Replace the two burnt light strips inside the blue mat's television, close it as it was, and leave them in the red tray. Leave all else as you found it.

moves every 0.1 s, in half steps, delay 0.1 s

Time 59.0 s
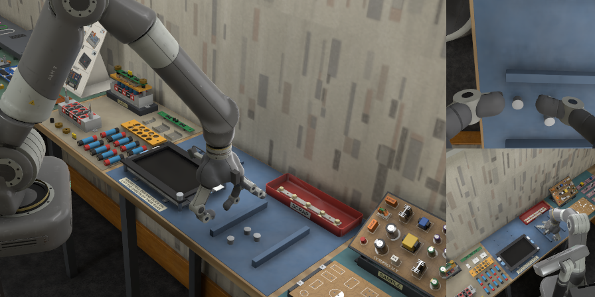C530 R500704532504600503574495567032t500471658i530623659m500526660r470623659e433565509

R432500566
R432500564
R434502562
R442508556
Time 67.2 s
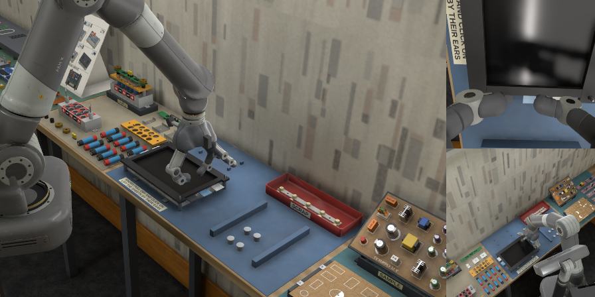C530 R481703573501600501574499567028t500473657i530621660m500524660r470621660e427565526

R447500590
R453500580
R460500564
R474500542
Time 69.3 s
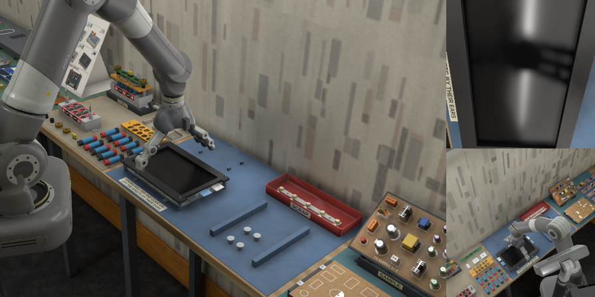C530 R469704593500600500574500567152t500382657i530616662m500615662r470616662e426567535

R500520500t500500499i500499501m500499501r500499501
R500524498500500502500t500502502i500497502m500497502r500497502
R500524498t500501500i500501500m500500501r500501500
R502522500t500502502i500499500m500499500r500499500
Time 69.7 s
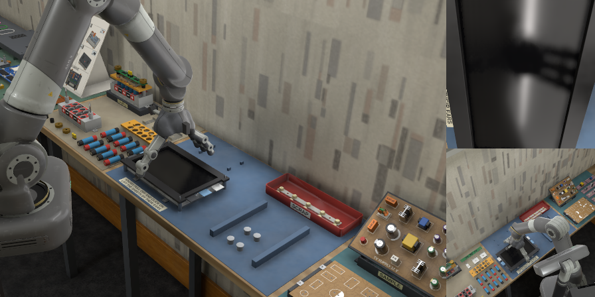C530 R469708593500600500574500567152t500382657i530615662m500614662r470615662e428568537

R500520500t500502502m500499500
R500514500m500499500
R500506500t500499500
Rt500501501r500499501
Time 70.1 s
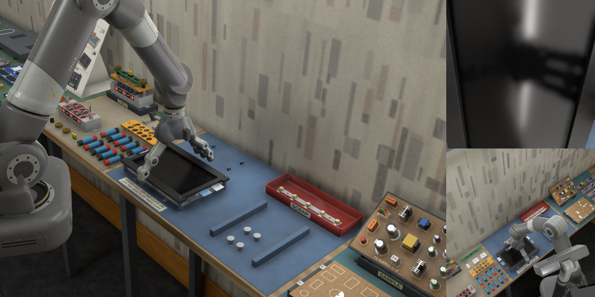C530 R469712593499600500574500567152t500384659i530614662m500613663r470614662e430570538

hold
Rt500501501
Rt500506506i500494505m500494504r500494504
Rt500512510i500488509m500488509r500489508
Rt500515510
Rt500511507m500494504
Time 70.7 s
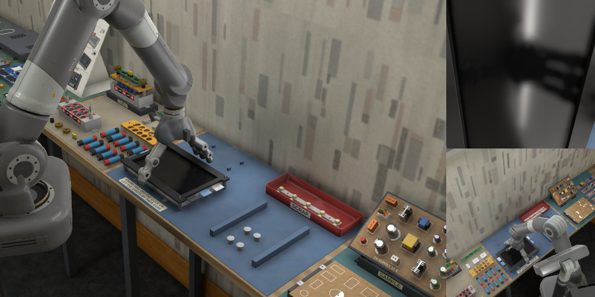C530 R469712593499600500574500567152t500391666i530607668m500606668r470607668e430570538

Rt500504502i500494504m500494504r500494504
Rt500504502i500497501m500497501r500498501
Rt500509505i500495502m500495503r500496502
Rt500516508i500494503m500493503r500494502
R500496498t500516508i500493503r500494503
R500484500m500493503
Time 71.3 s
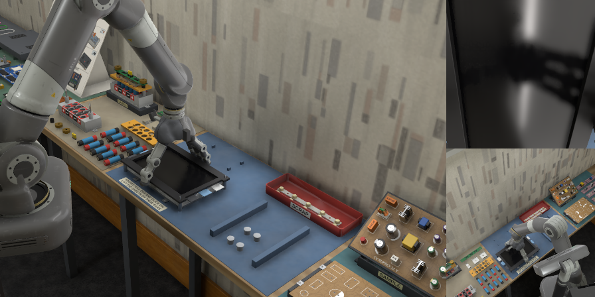C530 R469712593500600500574500567152t500396669i530602671m500602671r470602671e430570538

R500470500m500492503r500494503
R500460500
R506460494
R520470480
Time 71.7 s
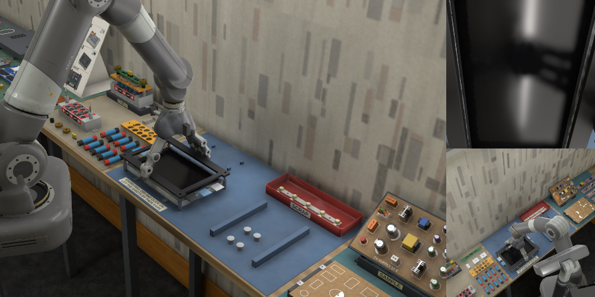C530 R469705592500600500574500567152t500397669i530601671m500601671r470602671e427567535

R536482460
R554490440
R564496428
R568498424
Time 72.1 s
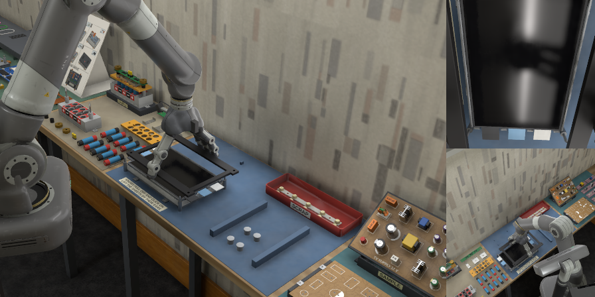C530 R478702582500600500574500567152t500397669i530601671m500601671r470602671e429566529

R570500424
R570500424
R569500422
R569500422
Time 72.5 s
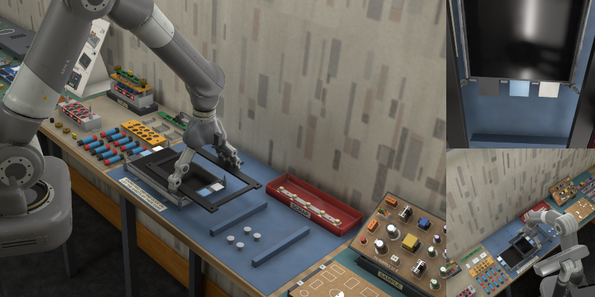C530 R494702565499600500574500567152t500397669i530601671m500601671r470602671e434567523

R570500424
R570500424
R569500422
R567500422
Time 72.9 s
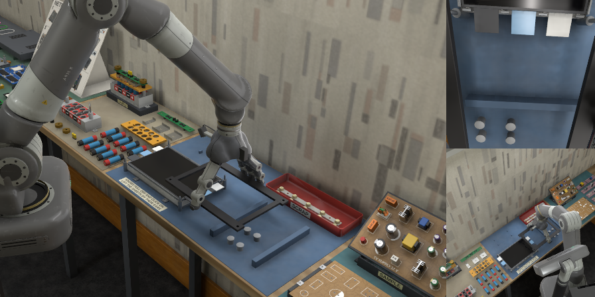C530 R508702550499600500574500567152t500397669i530601671m500601671r470602671e439569518

R566506428
R558524436
R548540446
R530550466
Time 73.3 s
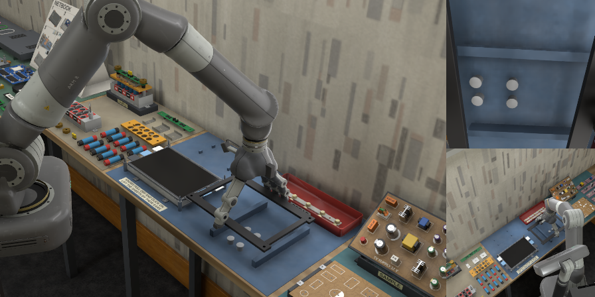C530 R523706532499600500574501567152t500397669i530601671m500601671r470602671e450576512

R512548486
R502534498
R498520502
hold
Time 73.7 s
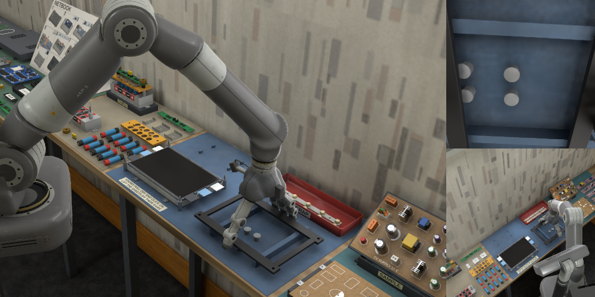C530 R526714529499600500574501567152t500397669i530601671m500601671r470602671e455580512

hold
Rt500514507m500491505
hold
R500502500t500509505i500495503m500494503r500496502
Rt500502501i500499500m500499500r500499500
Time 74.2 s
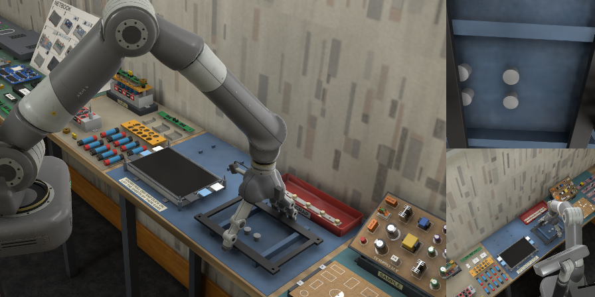C530 R526715529499600500574501567152t500396669i530602671m500602671r470602671e455580512

Rt500499499i500501499m500501499r500501499
Rt500498498i500503498m500503498r500503498
Rt500497498i500504497m500504497r500504497
Rt500495496i500506496m500506496r500506496
Rt500492493i500507494m500507494r500508494
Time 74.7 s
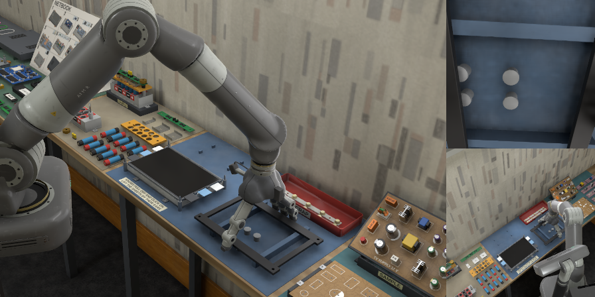C530 R526715529499600500574500567152t500393667i530605669m500605669r470605669e455580512

Rt500493494i500506495
Ri500504497m500504497
hold
R500494500
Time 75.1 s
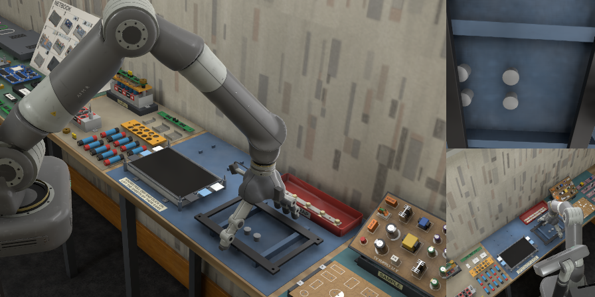C530 R526715529499600500574500567152t500387661i530612664m500612664r470612664e455580512

R500476500
R500458500
R500452500
R500460500
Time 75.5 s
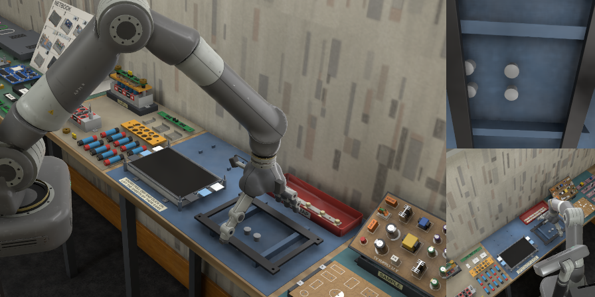C530 R526709529500600500574500567152t500386661i530612663m500612663r470612663e453578511

R500478500
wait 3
Rt500501501i500501500m500498501r500501500
Rt500507506i500505498m500493506r500504499
Rt500515511i500508497m500485511r500505498
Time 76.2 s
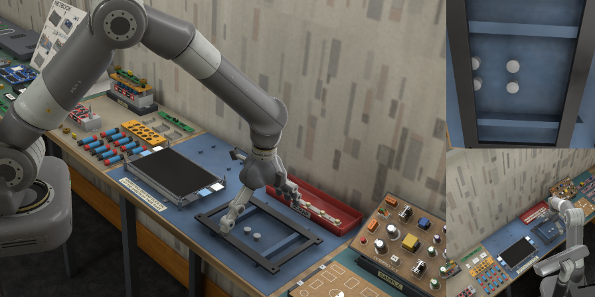C530 R526705529499600500574500567152t500387661i530613663m500611664r470613663e450576511

Rt500519513i500509495m500481512r500506497
Rt500516511i500504498m500484510r500509495
Ri500503498
hold
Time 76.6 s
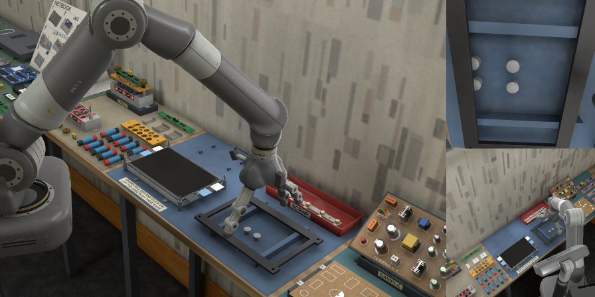C530 R526705529499600500574500567152t500402673i530621659m500594676r470621659e450576511

Rt500503501i500503498
Rt500503500m500498500
R496498502500508500500t500511500m500490500
R492498506500520500500t500512500m500489500
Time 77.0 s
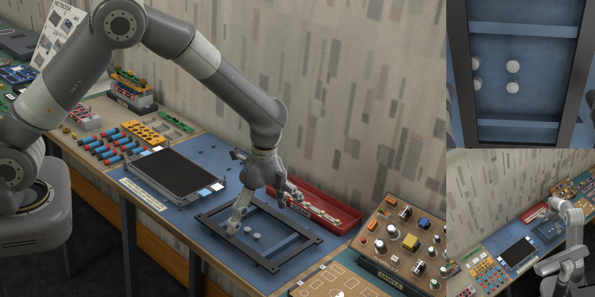C530 R526705529499600500574500567152t500408676i530625657m500590678r470625657e450576511

R484500510500534500500t500511500m500489500
R476500514500548500500t500509499m500490499
R474500518500556500500t500507499m500489499
R472500520500558500500t500506500m500489500
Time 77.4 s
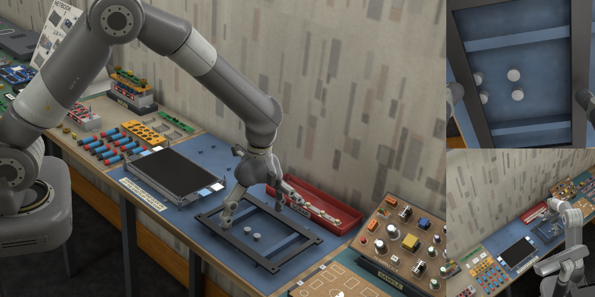C530 R522705532500600500591500541128t500422676i530625657m500574678r470625657e447574515

R474500518500558500500t500506500m500488500
R472500518500558500500t500507500m500487500
R472500518500558500500t500508500m500488500
R474498518500558500500t500508500m500488500
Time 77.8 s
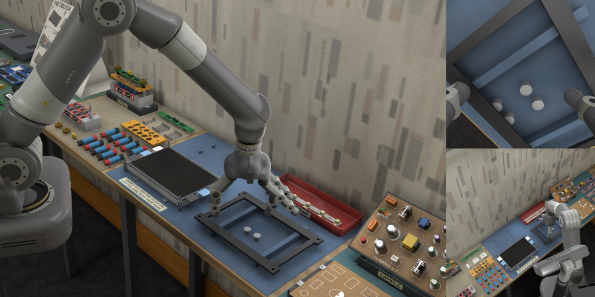C530 R517705536500600501600500502109t500428676i530625657m500561678r470625657e443572519

R472500518500558500500t500509500m500488498
R472500518500558500500t500509500m500488494
R472500518500558500500t500510500m500488488
R474498518500558500500t500510499m500487484
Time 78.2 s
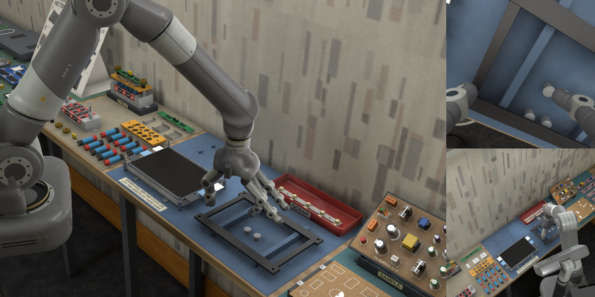C530 R510705540501600501588500453082t500439676i530625657m500544674r470625657e437569525

R472500518500558502500t500510499m500489488
R474500518500558502500t500509499m500490494
R472500518500558500500t500512491m500498498
R472500520500558500500t500512487m500496499
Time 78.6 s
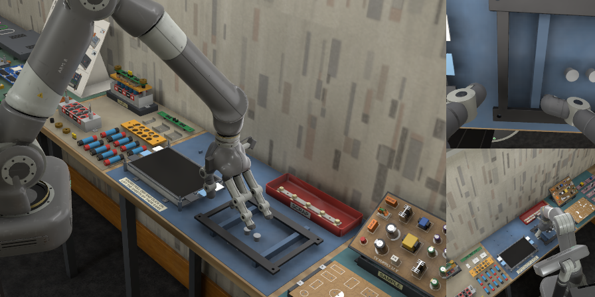C530 R504705544500600500563500422059t500448675i530625657m500531661r470625657e434568528

R472500518500556500500t500513484m500497500
R474500518500558500500t500511489m500497500
R474500518500558500500t500509494
R474500518500558500500t500507498
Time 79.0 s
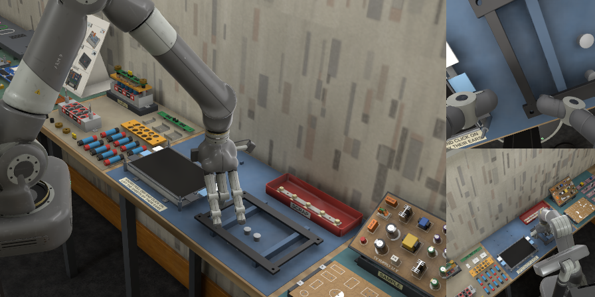C530 R498705548501600500522500402039t500464660i530625657m500527660r470625657e429567532

R474500518500558502500t500495505i500499501m500497499r500499501
R472500518500558502500t500492504i500499500m500499500r500499500
R472500518500556500500t500502500r500499500
R474500518500556500500t500506497m500501500r500501499
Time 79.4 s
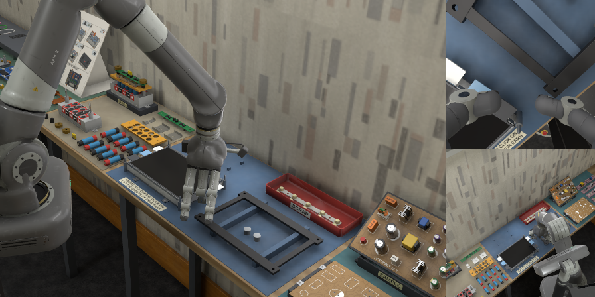C530 R492705552500600500477500403037t500465661i530624657m500525660r470624658e424566536

R476500516498554500500i500501499m500501500
R476500516498552500500i500501500
R478500514500544500500
R484502510500534500500
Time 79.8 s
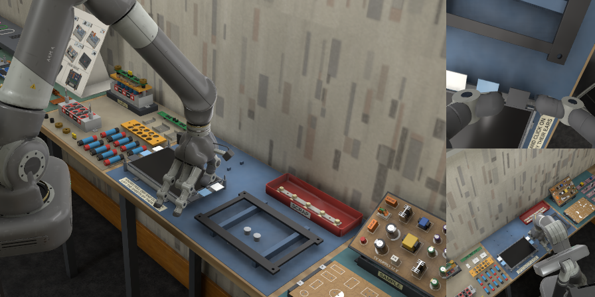C530 R487705556500600500439500421032t500470658i530625656m500526660r470625656e419566539

R492506506500520502500
R496512502
R500512500500500500500
hold
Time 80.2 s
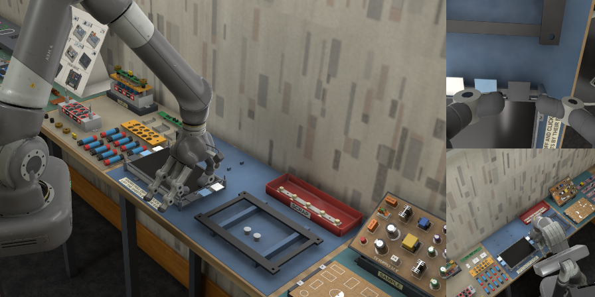C530 R484706557500600500426499433032t500471658i530625657m500526660r470625656e418566541

hold
R500522500
R500542500502502500500
R502538500
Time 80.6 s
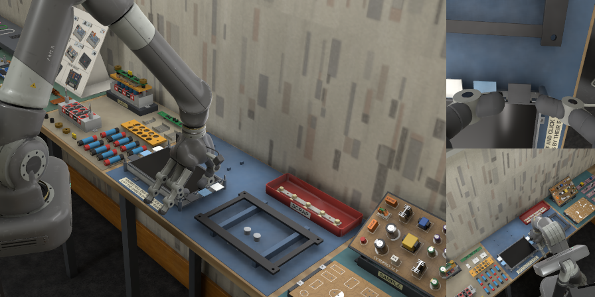C530 R484710557500600500426500433032t500471658i530625657m500526660r470625656e421568544

R500520500500500500500
hold
R498502500
hold
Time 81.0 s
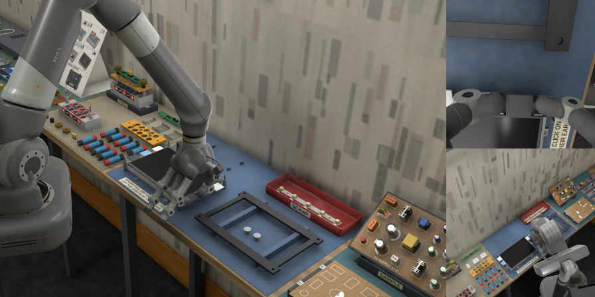C530 R484714557500600500426500433032t500471657i530625657m500526660r470625656e422569545

Rt500500501
Rt500503501m500496500
Rm500495500
Rt500504500
Rt500504500m500495500
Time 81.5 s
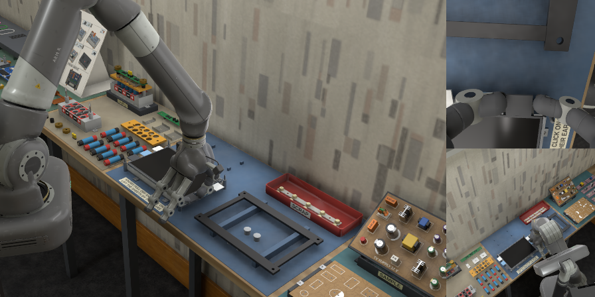C530 R484714557500600500426500433025t500474658i530625657m500522660r470625656e422569545

Rm500495500
Rt500498500m500499500
R500502500t500500499i500499501m500496498r500497502
Rt500501498i500496503r500493506
R500500500t500503499i500495505m500495498r500493506
R500488502496500496500i500495504r500494505
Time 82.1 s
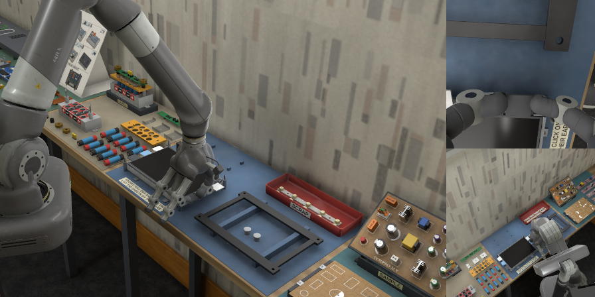C530 R484714557500600500426500433023t500474657i530623658m500520660r470622659e422570545

R502476498494500494500i500493505r500493506
R516478482494500494500t500504499i500494505r500493505
R534488462i500494505r500495503
R554494442i500495503r500499500
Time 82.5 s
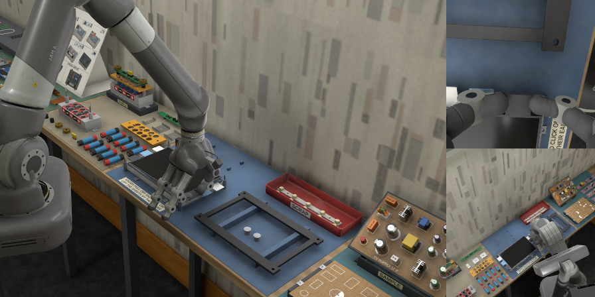C530 R486711556503600497426500433022t500475658i530616664m500520660r470614666e419568545

R568498426i500499500m500495498r500499501
R573500420
R573498420i500499500
R571498420
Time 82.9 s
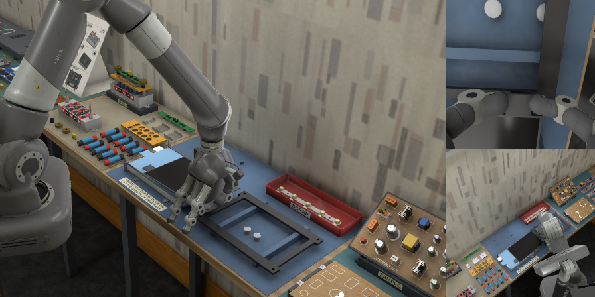C530 R500710541503600496426500433021t500475658i530613666m500520660r470612667e428570541

R571498420r500500499
R571500422498500498500e554522472
R571500422r500500499
R571498420
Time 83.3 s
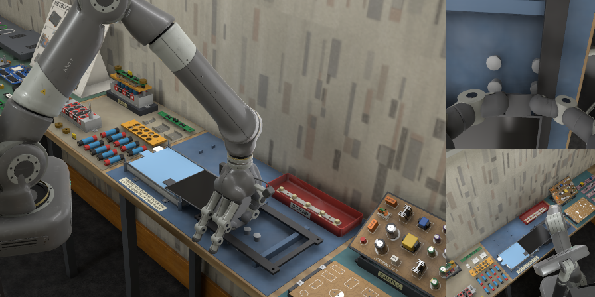C530 R518710521503600496426500433021t500475658i530610667m500520660r470610667e444577534

R571500420
R571500422
R570500424
R560500434
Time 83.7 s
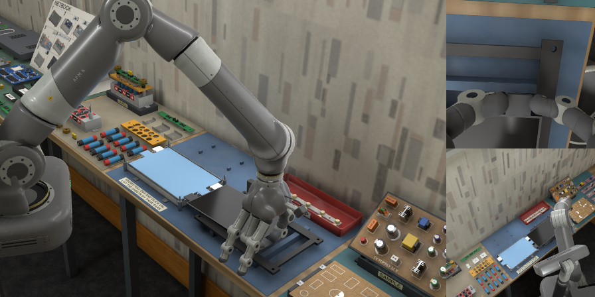C530 R532710505503600496426499433021t500475658i530610667m500520660r470610667e453582529

R548500448500502500500
R526508472504502502500
R508518492508500504500
R500520500506500504500
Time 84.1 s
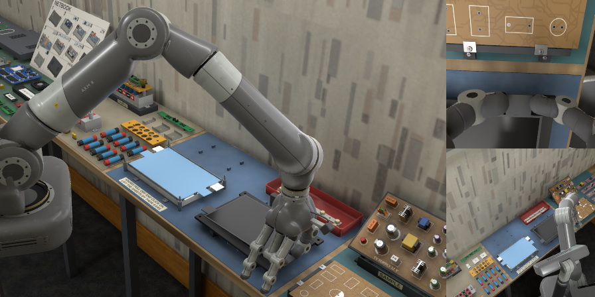C530 R542711494502600497425499433021t500475658i530610667m500520660r470610667e462589523

R500514502
R500506500
hold
hold
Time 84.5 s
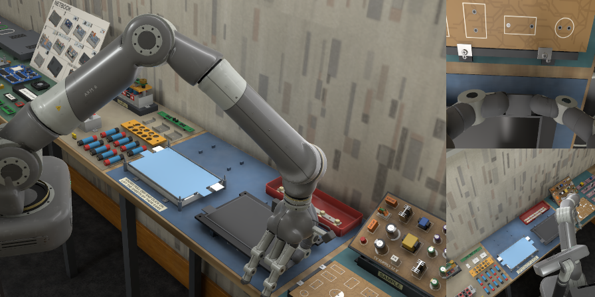C530 R542714494500600500426500433021t500475658i530610667m500520660r470610667e464591521

hold
R500502500t500502499m500496499
R500502500t500501500m500499500
Rt500499500m500501500
Rt500498500m500502500
Rt500496500m500504500
Rt500495500m500505500
Ri500507495m500505500r500507496
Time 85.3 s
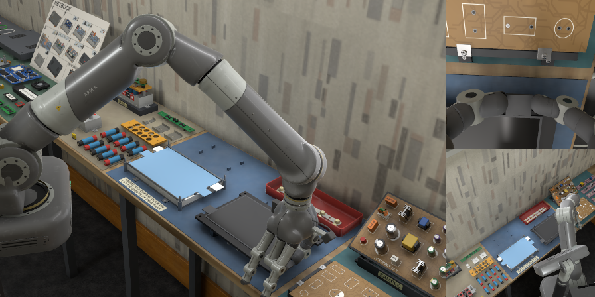C530 R542714494500600500426500433026t500473658i530610667m500523660r470610667e464591521

Rt500498500i500510494r500509494
Ri500511492r500510493
Ri500507494r500507494
Ri500503497r500505495
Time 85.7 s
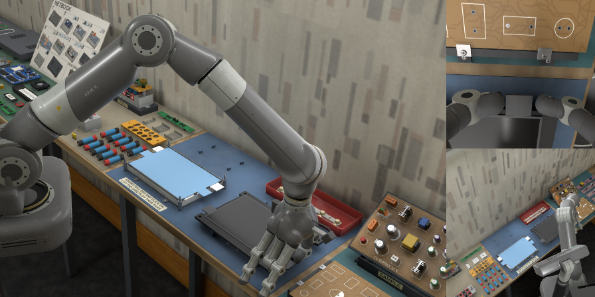C530 R542714494500600500426500433033t500470658i530620661m500527660r470620661e464591521

Rr500503497
Rt500501500i500508493
Ri500505496
Ri500505496r500501500
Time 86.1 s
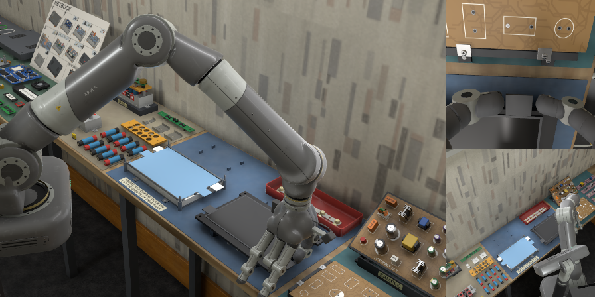C530 R542714494500600500426500433033t500470658i530622660m500527660r470624657e464591521

R500498500
R500492500
R498482502500496500500
R488468514500482500500
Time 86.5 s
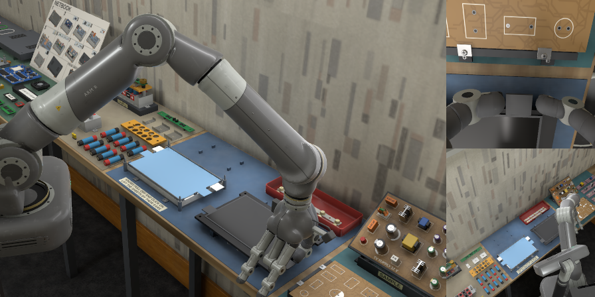C530 R542713494500600500426500433032t500471658i530623658m500527660r470625657e463590521

R478456530500464500500
R470464544500448500500
R464482554500436502500
R462494556500430502500
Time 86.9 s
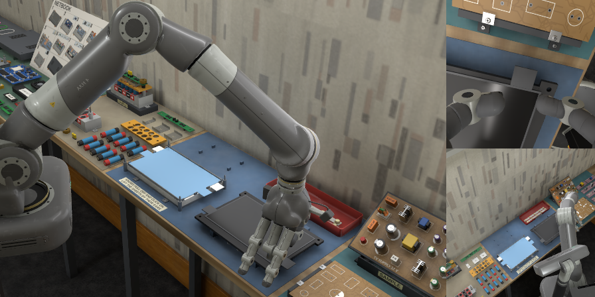C530 R538706500501600500445500416032t500471658i530623659m500527660r470625657e457584521

R462496558500428500500
R460498558500428500500
R458500560500428502500
R458500560500426502500
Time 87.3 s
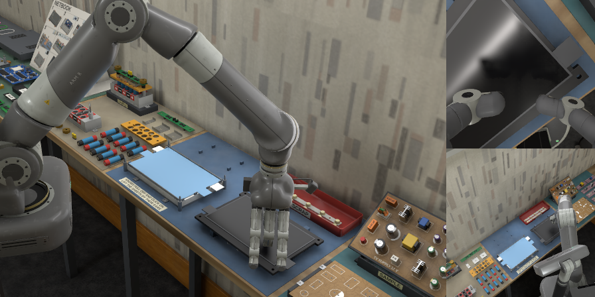C530 R530705513501600500498500400032t500471658i530623659m500527660r470625657e450577521

R460500558500426502500
R460500558500428502500
R460500558502428500500
R460500560502428500500
